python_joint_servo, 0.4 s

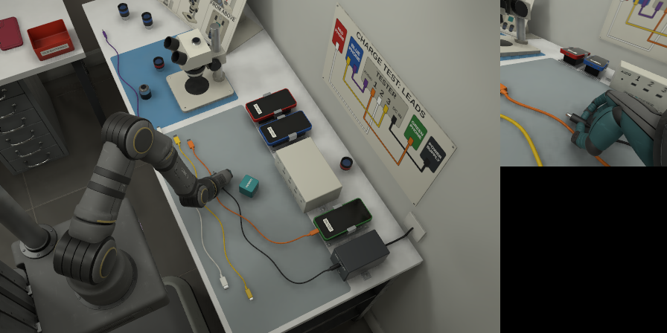R joints -46 58 -20 119 -15 -43 63, 437 224 3, 0 44 -90, 100 5 3, 1, tips 15 29 90, 16 47 91, 6 37 54. Torso joints 584. Base. Camera 221 -449 1300, 22 45 -87, 90 -43 0
arm.servo_j([-0.809, 1.013, -0.353, 2.082, -0.257, -0.748, 1.100])
arm.gripper.move(0.001)
arm.move_thumb(0.015, 0.029, 0.090)
arm.move_index(0.016, 0.047, 0.091)
arm.move_middle(0.006, 0.037, 0.054)
torso.move(0.584)
base.move(0.000, 0.000, 0.000)

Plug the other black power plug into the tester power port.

arm.servo_j([-0.840, 0.721, -0.425, 2.246, -0.347, -0.623, 1.136])
arm.gripper.move(0.000)
arm.move_thumb(0.016, 0.036, 0.087)
arm.move_index(0.017, 0.041, 0.088)
arm.move_middle(0.006, 0.038, 0.052)
